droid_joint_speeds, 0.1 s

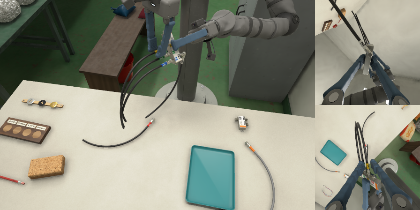R joints 96 8 -71 51 126 -138 -47, 683 -91 321, 10 -8 -99, -65 -76 0, 21. L joints 44 28 -57 110 -6 -29 28, 638 -49 303, 75 -65 12, 43 62 66, 16. Camera 1228 13 753, -61 -13 -78, -16 99 -4

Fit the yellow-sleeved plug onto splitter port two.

[0.00, 0.00, 0.00, 0.00, 0.00, 0.00, 0.00, 0.83, 0.00, 0.00, 0.00, 0.00, 0.00, 0.00, 0.00, 1.00]
